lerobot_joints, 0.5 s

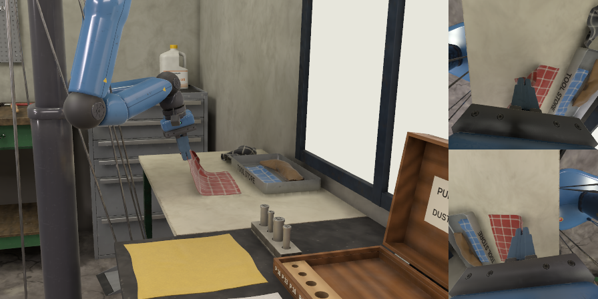R joints -42 -29 132 -9 -92 -49, 266 -98 933, 25 0 -97, -97 0 -25, 2. L joints -26 -25 125 -6 -88 -64, 310 128 908, 24 0 -97, 97 0 24, 2. Torso joints 786. Base. Camera -31 -1522 1289, 27 93 -23, 96 -28 1
{"right_j1.pos": -41.8, "right_j2.pos": -28.7, "right_j3.pos": 131.7, "right_j4.pos": -9.5, "right_j5.pos": -92.3, "right_j6.pos": -49.3, "right_grip.pos": 2, "left_j1.pos": -26.1, "left_j2.pos": -25.3, "left_j3.pos": 125.3, "left_j4.pos": -5.9, "left_j5.pos": -87.6, "left_j6.pos": -64.3, "left_grip.pos": 2, "t1.pos": 786.2, "forward.pos": 0.0, "left.pos": 0.0, "turn_left.pos": 0.0}

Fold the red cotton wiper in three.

{"right_j1.pos": -40.5, "right_j2.pos": -27.2, "right_j3.pos": 131.9, "right_j4.pos": -9.1, "right_j5.pos": -94.4, "right_j6.pos": -50.1, "right_grip.pos": 0, "left_j1.pos": -24.6, "left_j2.pos": -24.4, "left_j3.pos": 125.0, "left_j4.pos": -5.3, "left_j5.pos": -88.3, "left_j6.pos": -66.6, "left_grip.pos": 0, "t1.pos": 786.2, "forward.pos": 0.1, "left.pos": 0.0, "turn_left.pos": 0.0}
